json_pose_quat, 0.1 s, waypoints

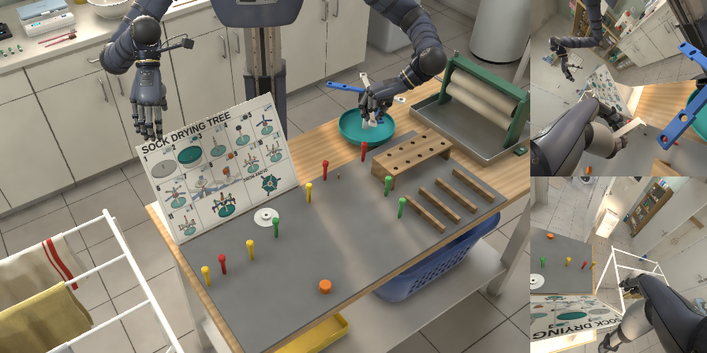R 546 -240 1194, 0 0 -100, 100 0 0, 96, tips 15 -12 123, 21 106 124, 4 106 125, -13 107 122, -28 104 102. L 401 325 1073, 18 -21 -96, 11 97 -19, 9, tips 15 -34 124, 24 -59 125, 6 -59 125, -10 -43 56, -22 -42 51. Base. Camera 1545 81 1984, -71 -5 -71, -1 100 -5
{"right": {"position": [0.546, -0.240, 1.194], "rotation": [0.001, -0.707, -0.707, 0.000], "gripper": 0.096, "thumb": [0.015, -0.012, 0.123], "index": [0.021, 0.106, 0.124], "middle": [0.004, 0.106, 0.125], "ring": [-0.013, 0.107, 0.122], "little": [-0.028, 0.104, 0.102]}, "left": {"position": [0.401, 0.325, 1.073], "rotation": [0.097, 0.047, 0.989, -0.103], "gripper": 0.009, "thumb": [0.015, -0.034, 0.124], "index": [0.024, -0.059, 0.125], "middle": [0.006, -0.059, 0.125], "ring": [-0.010, -0.043, 0.056], "little": [-0.022, -0.042, 0.051]}, "base": [0.000, 0.000, 0.000]}

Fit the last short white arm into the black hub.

{"right": {"position": [0.545, -0.240, 1.194]}, "left": {"position": [0.323, 0.314, 1.078], "rotation": [0.083, 0.280, 0.944, -0.156], "gripper": 0.000, "thumb": [0.016, -0.046, 0.120], "index": [0.023, -0.053, 0.123], "middle": [0.006, -0.053, 0.123], "little": [-0.021, -0.041, 0.051]}, "base": [0.000, 0.000, 0.001]}
